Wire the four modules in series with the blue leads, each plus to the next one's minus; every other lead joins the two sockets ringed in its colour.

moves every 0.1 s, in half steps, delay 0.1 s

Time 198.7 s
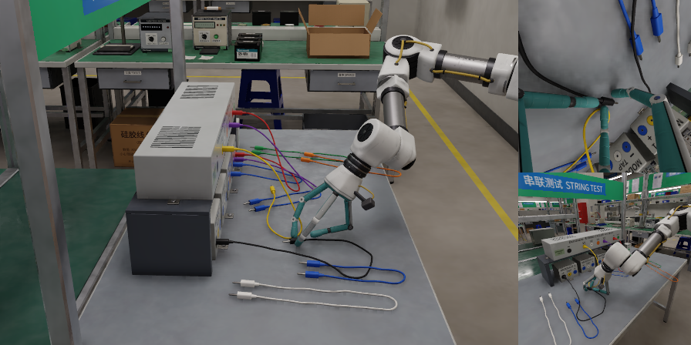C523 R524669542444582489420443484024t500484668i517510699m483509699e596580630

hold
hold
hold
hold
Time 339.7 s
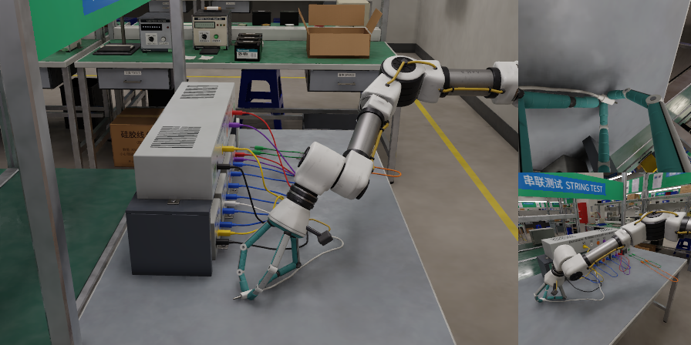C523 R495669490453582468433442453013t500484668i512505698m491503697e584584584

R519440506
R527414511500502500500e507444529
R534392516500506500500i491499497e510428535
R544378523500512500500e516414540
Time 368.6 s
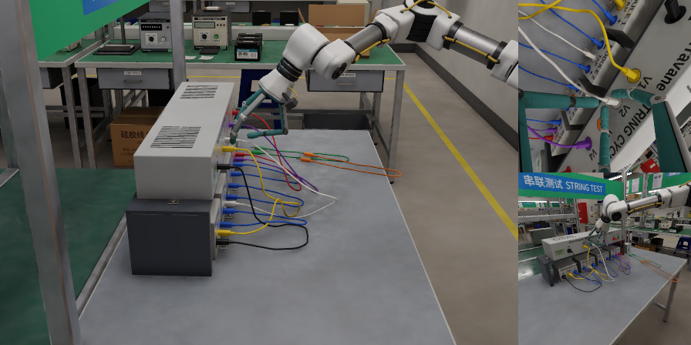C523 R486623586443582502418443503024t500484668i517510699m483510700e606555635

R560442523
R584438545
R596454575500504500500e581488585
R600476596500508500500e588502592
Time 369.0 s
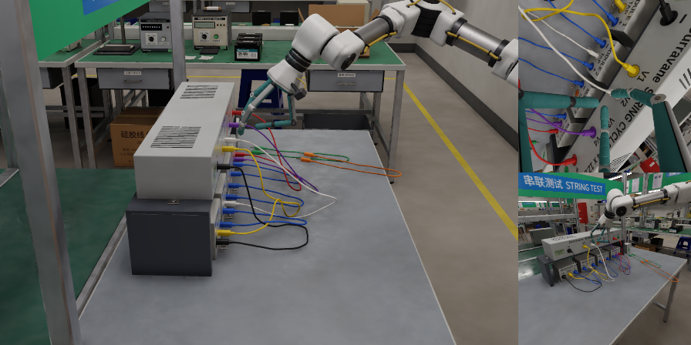C523 R495615590443582503418443503024t500484668i517510699m483510700e614552643

R599502607500512500500e589516590
R594522613500516498500e589530588
R588538614500518498500e586540582
R582546614500522498500e580546573
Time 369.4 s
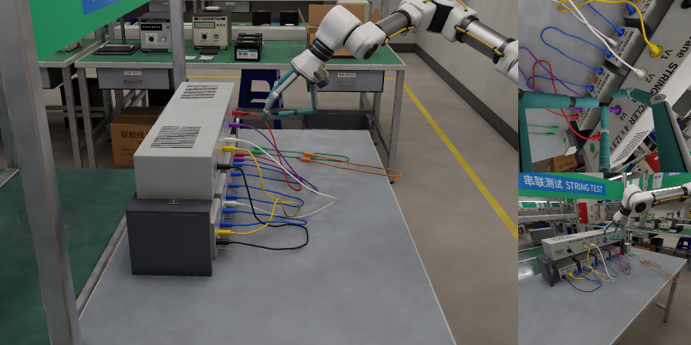C523 R511616610443582507419442509024t500484668i517510699m483510700e628555658

R578554613500524500500e579552567
R576556611500524500500
R576560613500524500500
R576560613500524498500e580580557
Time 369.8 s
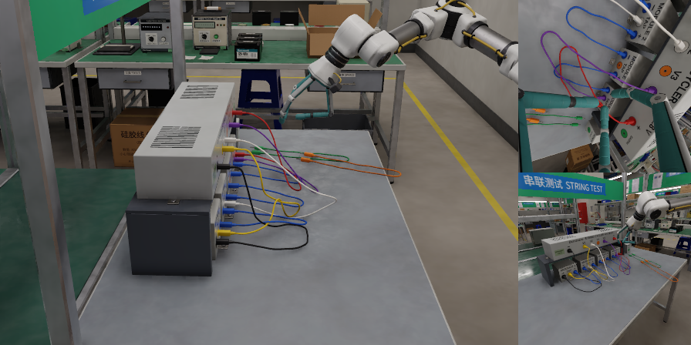C523 R523625628444582513421442520024t500484668i517510699m483510700e641563668

R576560613500524498500e583578551
R576560615500524498500
R576560615500522500500
R574558611500518500500
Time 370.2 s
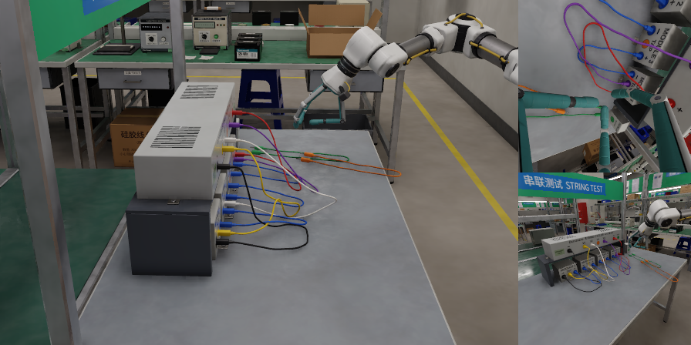C523 R533633644446582519423443528024t500484668i517510699m483510700e654575675

R564552598502512500500
R552540576
R533524548
R519510524
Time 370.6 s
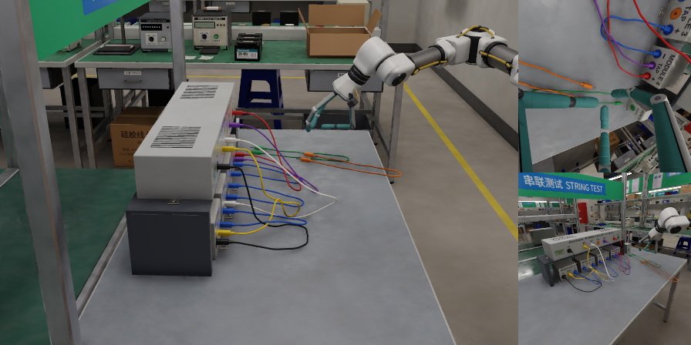C523 R542642659447582523425443533024t500484668i517510699m483510700e666583679

hold
hold
hold
R502498498
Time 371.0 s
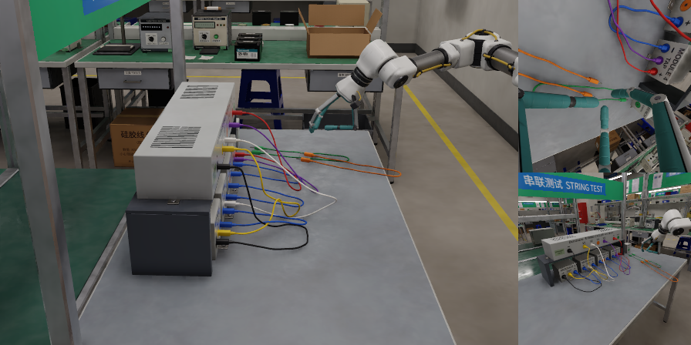C523 R544643662448582523425443533024t500484668i517510699m483510700e667584679

R500502500
R494518503500502500500
R487542511500504500500
R478578516500506500500
R474604521500506500500
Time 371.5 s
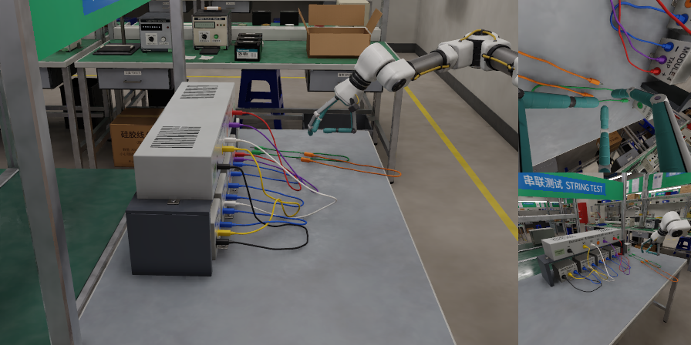C523 R542650664448582524426443535024t500484668i517510699m483510700e666584679

R476612517e468522494
R485602512500504502500
R494580503
R498556500
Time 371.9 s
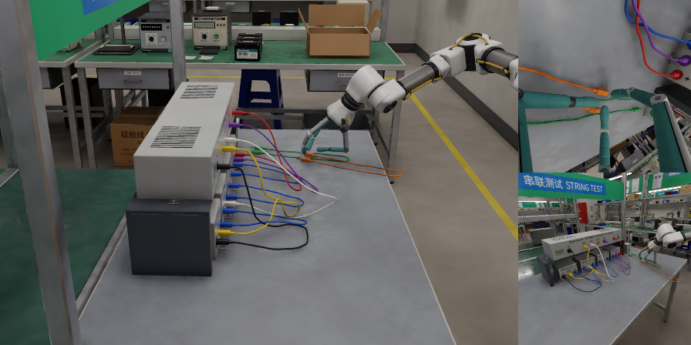C523 R539666666449582525426443536024t500484668i517510699m483510700e661587678

R500532498
hold
hold
hold
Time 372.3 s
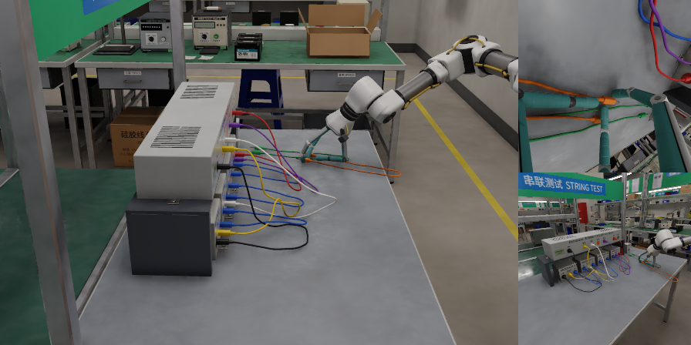C523 R539669666448582525427443537024t500484668i517510699m483510700e660588678

hold
Ri495497501m506496500
Ri488493496m512493496
Rm512493496
Ri489493495m512493495
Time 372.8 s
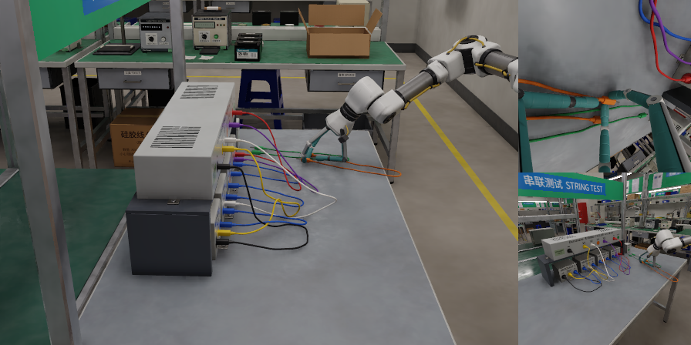C523 R539669666448582525427442536014t500484668i510505697m489505698e660588678

Ri488495495m512494495
hold
Ri488497496m511496496
Ri488498496m511497496
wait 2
R501484492
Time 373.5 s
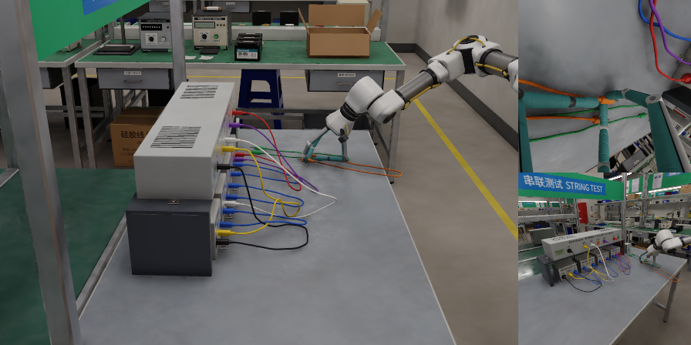C523 R539669666448582525427442536012t500484668i510503696m490504697e660588678

R500466486
R497440472500498500500
R495418455500496500500
R494408429500492500500
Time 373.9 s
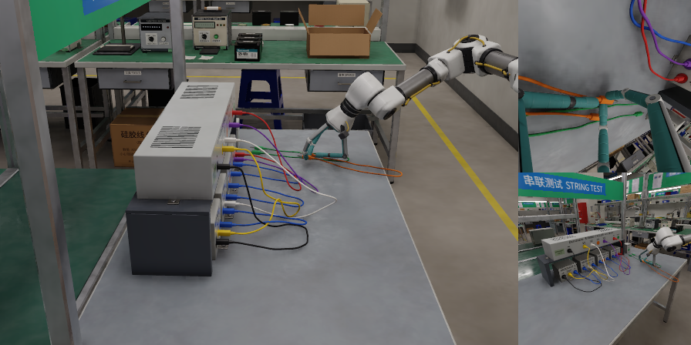C523 R538662663448582525426443536012t500484668i509503696m489503697e660587678

R492408405500488500500e473472493
R493424381500484500500e463470490
R493442364500482500500
R496464357500480498500
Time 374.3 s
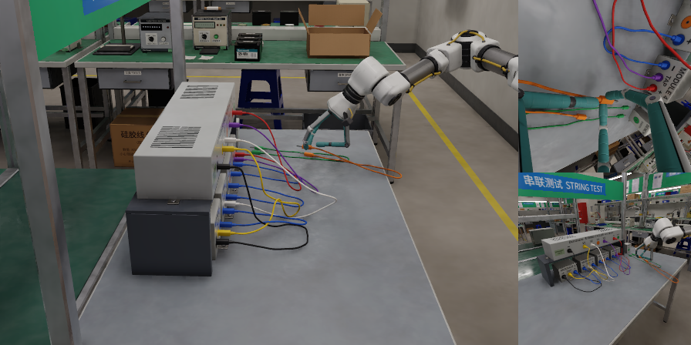C523 R536650644446582520424443530012t500484668i509502696m489503697e655582676

R496476353500478500500
R496484351500476500500e434480475
R497488349500476500500e431474470
R488490350498476500500
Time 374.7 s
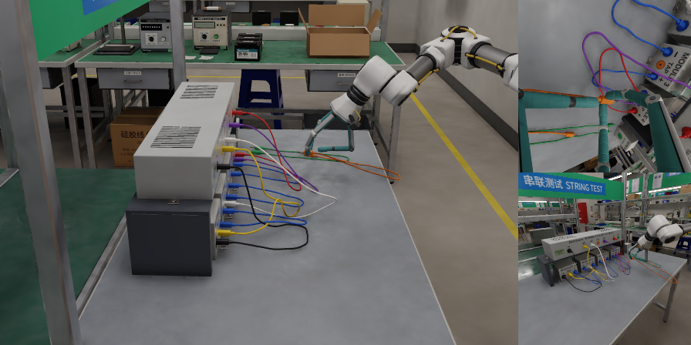C523 R535647624444582515421443521012t500484668i509502696m489503697e645579673

R476496356498476500500
R445510379498476500500
R413524410500476500500e409492446
R387538451500478500500
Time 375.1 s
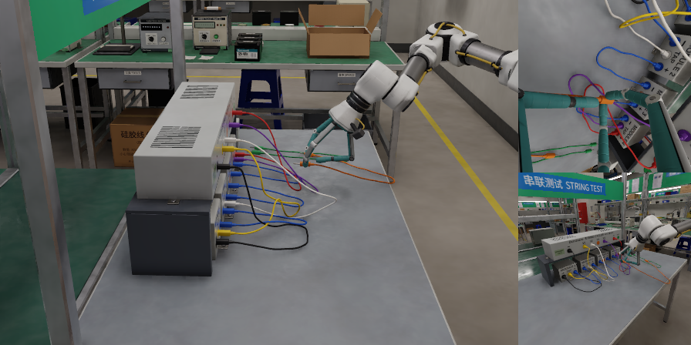C523 R529649604443582507419443511012t500484668i509502696m489503697e631576665

R373544488500482500500
R369548520500486500500
R371546538e446520460
R390540546500494502500e454520465
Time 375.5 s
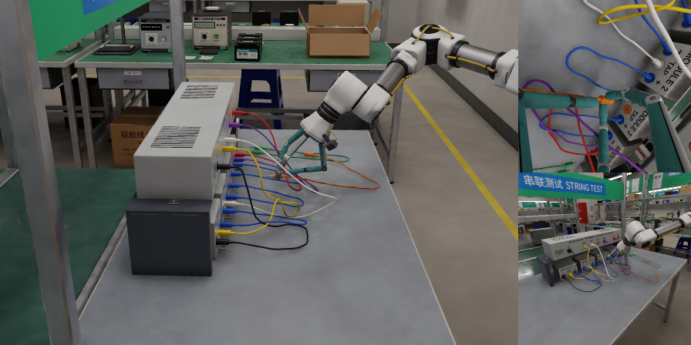C523 R509656603444583503417444504012t500484668i509502696m489503697e620577658

R412528547e465514472
R441518542
R460510534
R479504522
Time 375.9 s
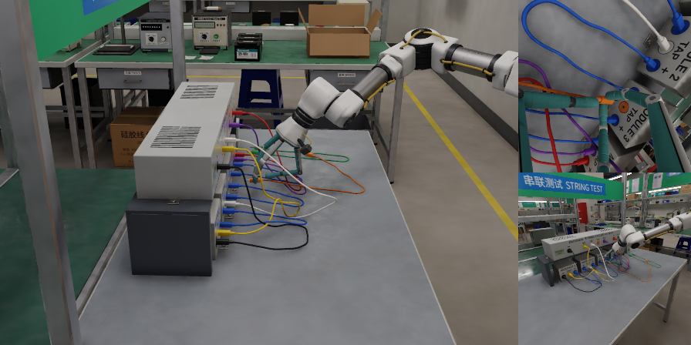C523 R496661611443582502418443503012t500484668i509502696m489503697e615579654

R491502511
hold
hold
hold
R490498497500504502500
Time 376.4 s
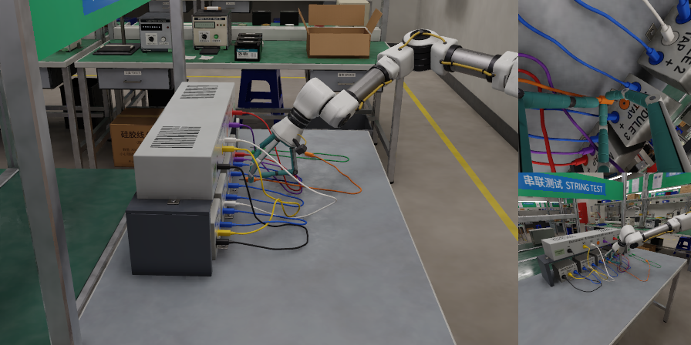C523 R495661612443582502418443503012t500484668i509502696m489503697e615579654

R480498496500508502500
R472498495500512502500
R470498497500512502500
R474498497
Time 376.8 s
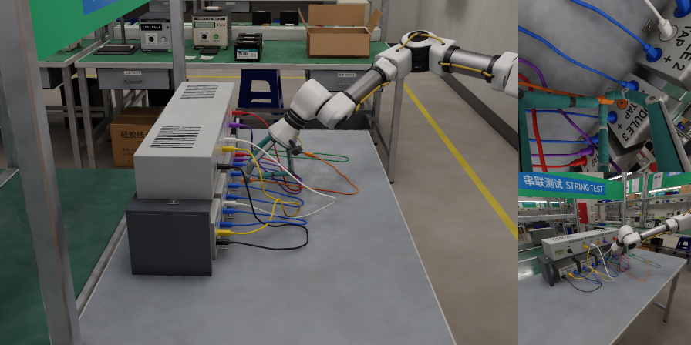C523 R491661612443582504419442507012t500484668i509502696m489503697e612580651

R478496500
R482498500500502500500
R484496500
hold
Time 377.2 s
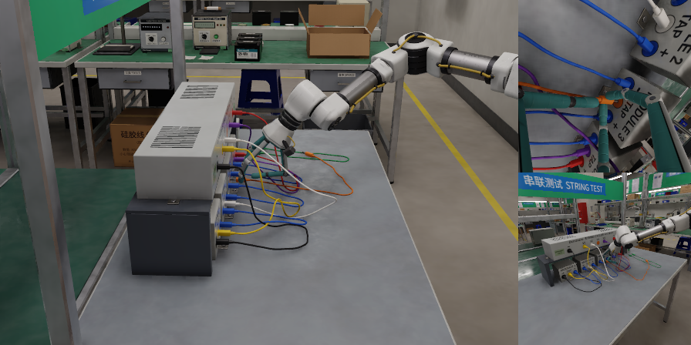C523 R488661612442582505419442509012t500484668i509502696m489503697e610581649

R494496497
hold
hold
R500498498
hold
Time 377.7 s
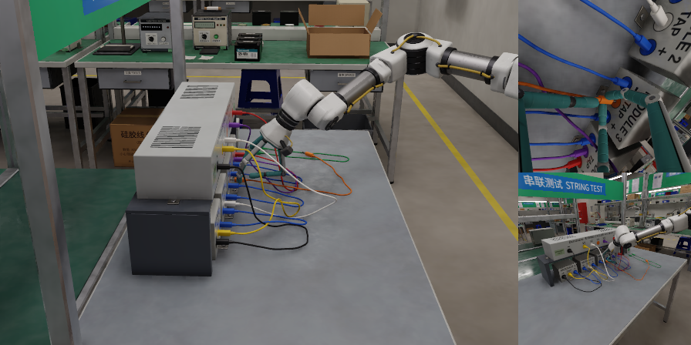C523 R487661612443582506419442509011t500484668i509501696m489502697e609581648

Ri484494494m516495495
Ri478492490m523492490
hold
Ri478496491m522495491
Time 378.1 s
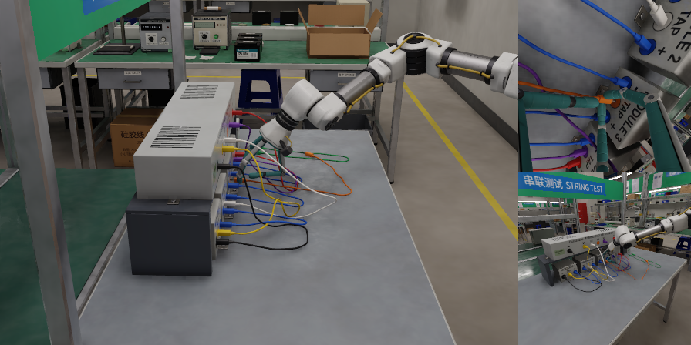C523 R487661612442582506419442509011t500484668i509498695m490499696e609581648

Rm522497491
hold
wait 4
R496496500
R490494501
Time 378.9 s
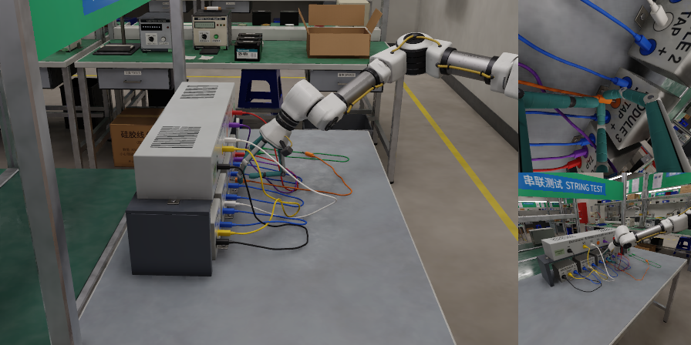C523 R486661612442582506419442509011t500484668i509498695m490498696e609581648

R482492500
R474492499e479496475
R468490498
R464490498
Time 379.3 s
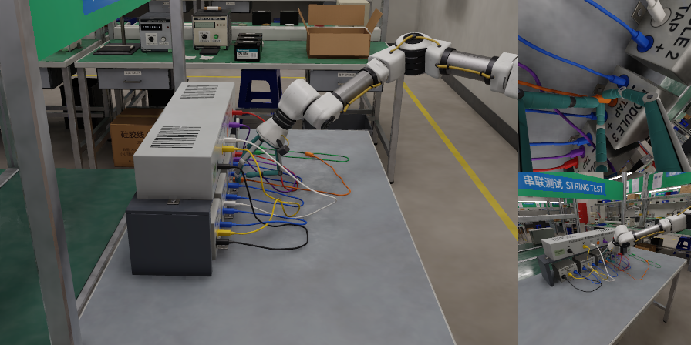C523 R483661612443582506419443509013t500484668i508494694m489495695e607580646

R472492499
hold
hold
hold
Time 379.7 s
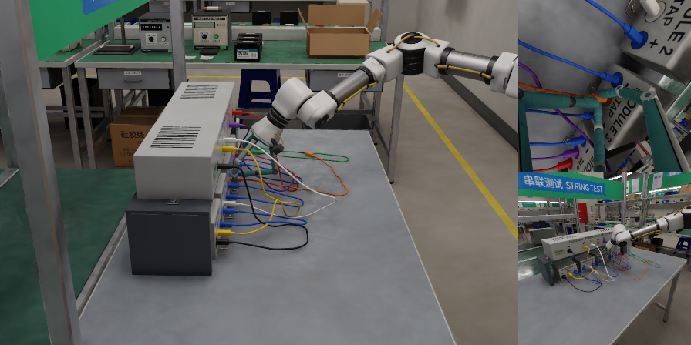C523 R481660612443582506419443509015t500484668i507490693m489493694e605580643

hold
hold
R508498499
R520502498
R522502498
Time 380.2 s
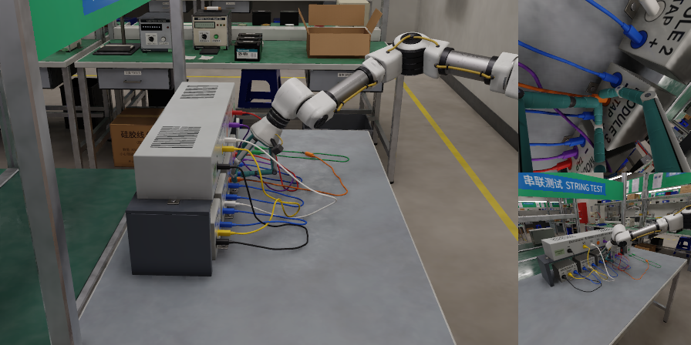C523 R482660612443582506419442509013t500484668i508492694m489495695e606580644

hold
hold
hold
hold
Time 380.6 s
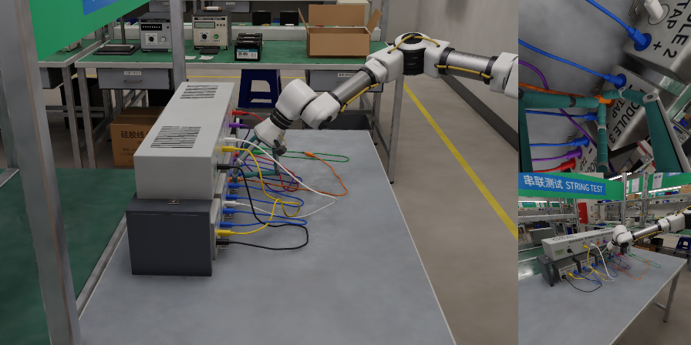C523 R483661612442582506419442509011t500484668i508497695m490500696e607580646

hold
Ri511506499m488507499
Ri509505497m490505498
Ri509504497m491504497
Ri509507502m493505501
Ri503506505m500504504
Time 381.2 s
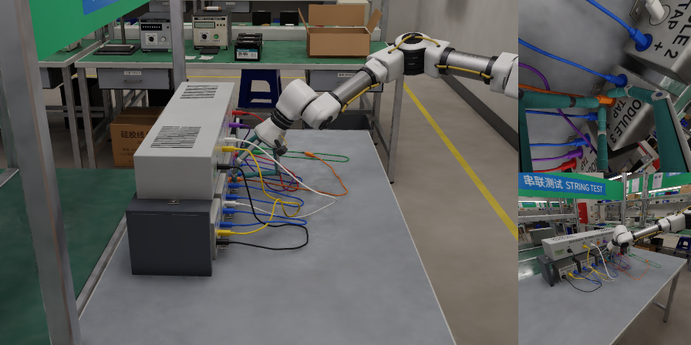C523 R483661612442582506419442509025t500484668i519503693m480506694e607580646

Ri498505504m503503504
Ri496502504m504501503
Rm503501502
Ri499502503
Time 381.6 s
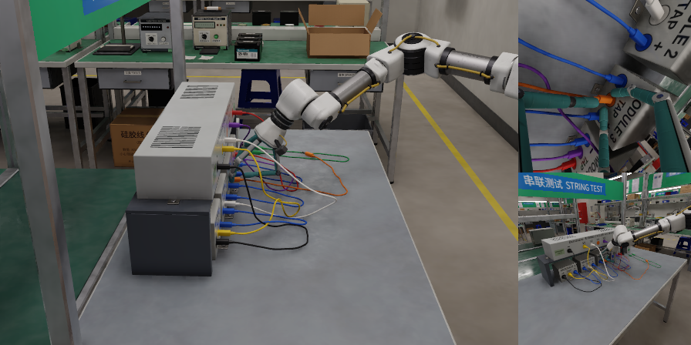C523 R483661612442582506419442509024t500484668i517508699m482509699e607580646

Ri499505503
Ri500507503
Ri501508502
Ri502510500
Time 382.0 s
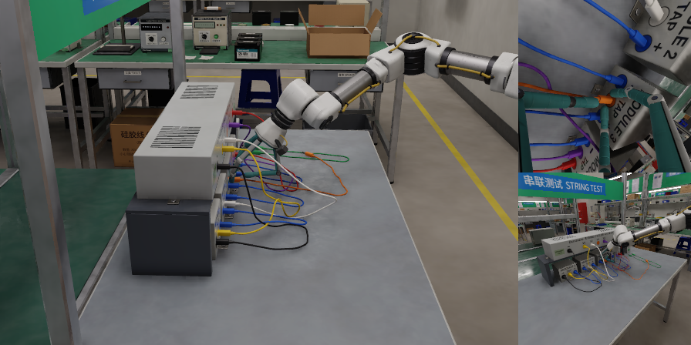C523 R484661612442582505419442509023t500484668i516508701m483510700e607580646

Ri502511498
R500494498i503511497
R510476497i504511498
R525456495i504510500
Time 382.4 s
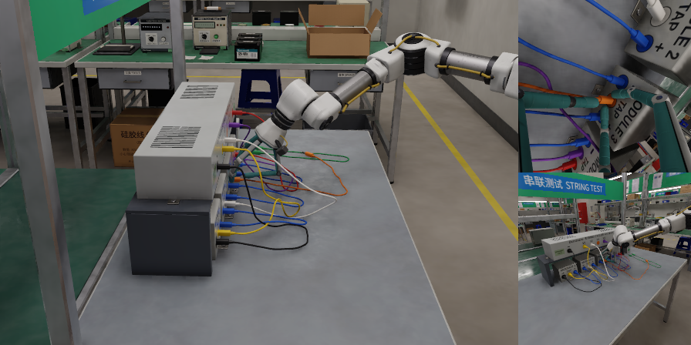C523 R484660612443582505419442509026t500484668i518514697m483510700e608580646

R548430487i505507504
R569412477i500497504e538460534
R592408472i498492503e550454542
R608412474i496492500e561458549
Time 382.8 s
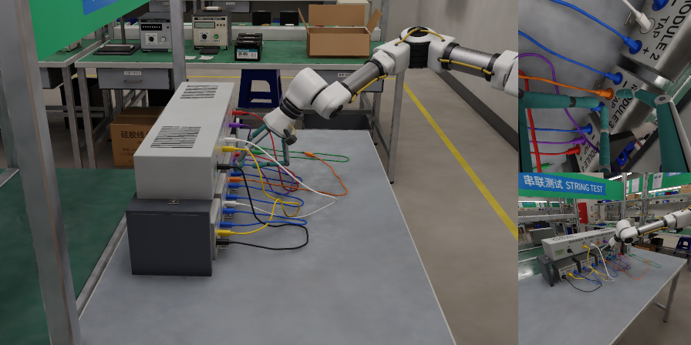C523 R494648609442581506419442509026t500484668i519513701m483510700e613575652

R620426485500504500500e568470554
R627436502500510500500e574482557
R628448524500518498500i499499499e580488557
R624456544500526498500e582496555
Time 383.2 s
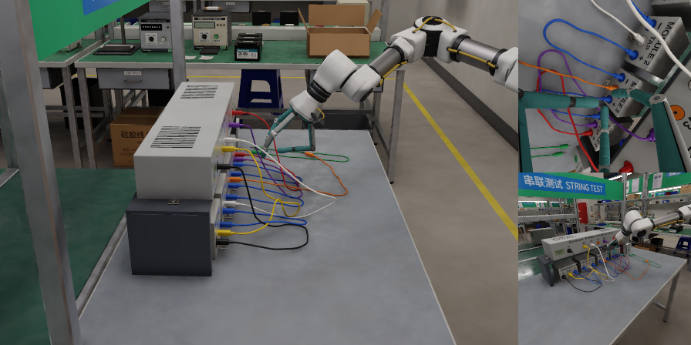C523 R513638611442581509420442514024t500484668i517510700m483510700e625570660

R611472569500534498500e579506551
R597486589500538498500e575512547
R581498606500542498500
R568508616500544498500
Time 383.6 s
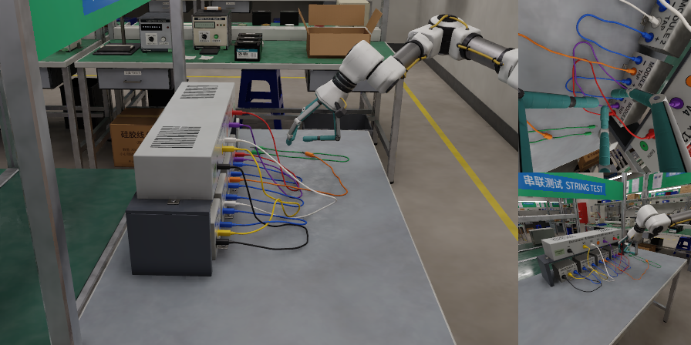C523 R527636623445582518423442527024t500484668i517510699m483510700e637571668

R559512621500546500500
R555514625502546498500
R555516625502544498500e559522527
R555516625502542498500
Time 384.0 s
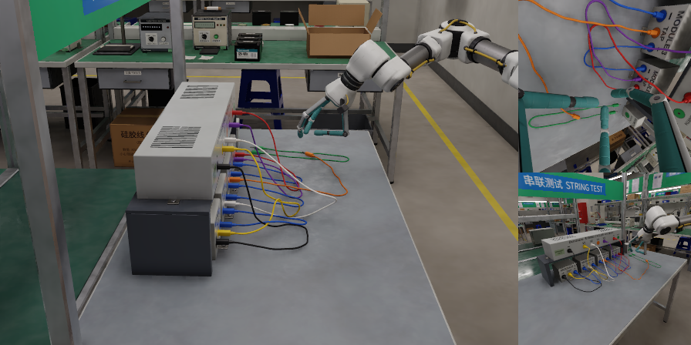C523 R536639643452582531431443545024t500484668i517510699m483510700e647576673

R554516627502538500500
R553516625500534500500
R546514610
R537510587
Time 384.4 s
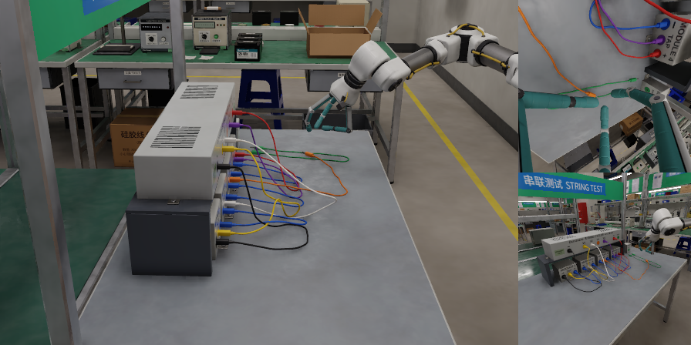C523 R545642665459582539441443557024t500484668i517510699m483510700e656580677

R524506555502506500500
R515502528
hold
hold
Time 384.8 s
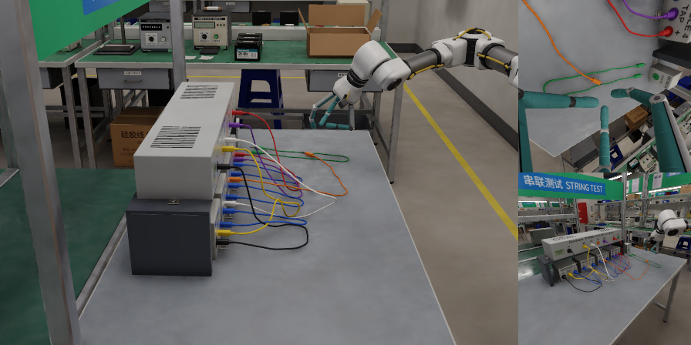C523 R547643670459582540442443558024t500484668i517510699m483510700e661582678

hold
hold
R493516505500502500500
R484540514500506500500
R475578525500512500500e465502492
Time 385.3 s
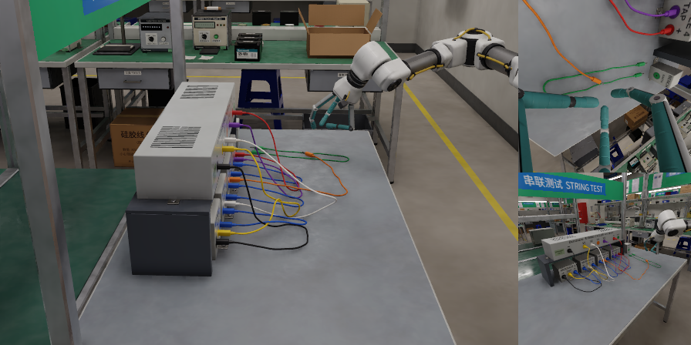C523 R547645671460582541443442558024t500484668i517510699m483510700e660582678

R468604531500518500500e455502489
R475612527500516500500
R482602520
R493580511
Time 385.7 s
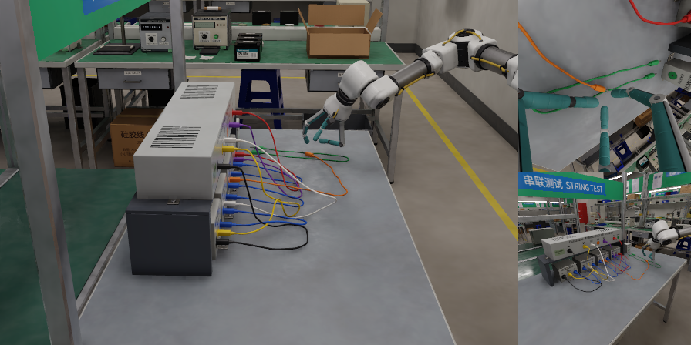C523 R542663676464582544447443563024t500484668i517510699m483510700e653583676

R498556504e486526496
R502534500
R502516498
hold
